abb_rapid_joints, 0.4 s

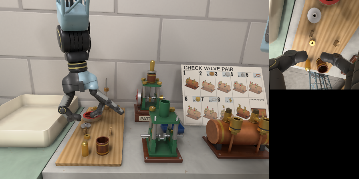R joints -77 64 -18 88 21 34 100, 391 638 96, 5 -7 -100, 64 -77 9, 29, tips 0 -27 158, 30 117 163, 0 25 160, -30 125 157. Torso joints 773. Base. Camera -63 310 376, 91 29 -29, 32 -95 4
MoveAbsJ [-76.6,63.7,-17.9,87.8,21.0,34.2,100.5], vmax, fine, tool0;
g_MoveTo 28.8;
Set_thumb [0.0,-27.3,158.1];
Set_index [30.3,117.4,163.3];
Set_middle [0.0,24.7,159.7];
Set_ring [-30.3,124.5,157.1];
Set_torso [772.9];
Set_base [0.0,0.0,0.0];

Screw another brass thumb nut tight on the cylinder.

MoveAbsJ [-75.6,68.6,-16.6,85.5,21.9,31.1,100.2], vmax, fine, tool0;
Set_thumb [0.0,-27.2,158.2];
Set_index [30.3,125.1,156.7];
Set_middle [0.0,24.6,159.4];
Set_ring [-30.3,124.0,158.0];
Set_base [0.2,0.0,0.0];
